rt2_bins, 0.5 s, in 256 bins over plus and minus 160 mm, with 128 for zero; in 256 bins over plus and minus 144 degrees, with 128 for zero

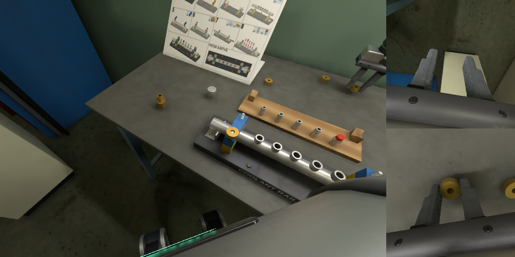R 366 -699 32, 0 0 -100, 77 64 0, 27. L 362 332 216, 8 6 -99, -56 83 0, 37. Base. Head -17 54. Camera 110 -22 388, 57 -18 -80, -30 -95 0

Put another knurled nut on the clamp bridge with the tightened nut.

0 123 199 154 128 128 137 255 128 128 128 128 128 128 168 128 128 128 128 128
